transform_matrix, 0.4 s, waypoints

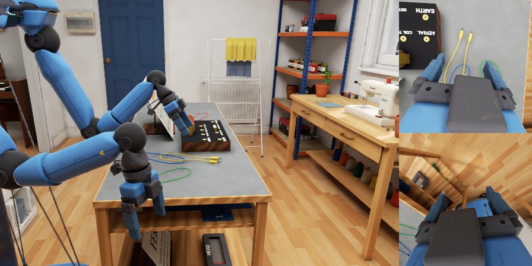R 613 -131 48, 14 2 -99, -23 -97 -5, 94. L 570 369 144, 52 10 -85, 15 -99 -3, 94. Base. Camera 892 -727 493, -23 92 -31, 97 24 1
right matrix: 0.963 -0.228 0.142 0.613 -0.233 -0.972 0.019 -0.131 0.134 -0.051 -0.990 0.048; gripper: 0.094
left matrix: 0.843 0.153 0.516 0.570 0.116 -0.988 0.103 0.369 0.525 -0.027 -0.850 0.144; gripper: 0.094
base: 0.000 0.000 0.000

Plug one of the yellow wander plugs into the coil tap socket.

right matrix: 0.963 -0.228 0.142 0.613 -0.233 -0.972 0.019 -0.131 0.133 -0.052 -0.990 0.047
left matrix: 0.549 0.593 0.589 0.593 0.704 -0.708 0.057 0.380 0.451 0.383 -0.806 0.129; gripper: 0.038
